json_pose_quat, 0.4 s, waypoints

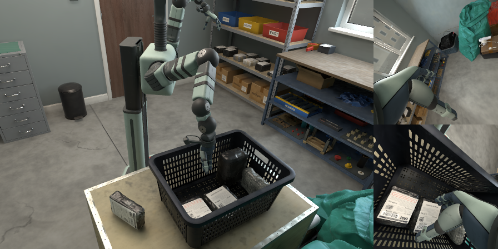R 330 -564 218, 16 -60 -78, -3 79 -61, 79, tips 13 -7 104, 18 85 105, 3 85 105, -11 85 102. L 324 431 559, 0 0 -100, -100 0 0, 81, tips 13 10 103, 18 -89 104, 3 -89 105, -11 -90 102. Base. Camera 284 -1326 927, -5 84 -55, 100 8 4
{"right": {"position": [0.330, -0.564, 0.218], "rotation": [0.071, -0.040, 0.944, -0.320], "gripper": 0.079, "thumb": [0.013, -0.007, 0.104], "index": [0.018, 0.085, 0.105], "middle": [0.003, 0.085, 0.105], "ring": [-0.011, 0.085, 0.102]}, "left": {"position": [0.324, 0.431, 0.559], "rotation": [0.001, 0.707, -0.707, 0.000], "gripper": 0.081, "thumb": [0.013, 0.010, 0.103], "index": [0.018, -0.089, 0.104], "middle": [0.003, -0.089, 0.105], "ring": [-0.011, -0.090, 0.102]}, "base": [0.000, 0.000, 0.000]}

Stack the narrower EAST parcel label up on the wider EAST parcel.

{"right": {"position": [0.266, -0.615, 0.274], "rotation": [-0.014, 0.139, 0.961, -0.238], "gripper": 0.078, "thumb": [0.013, -0.006, 0.104], "index": [0.018, 0.084, 0.105]}}
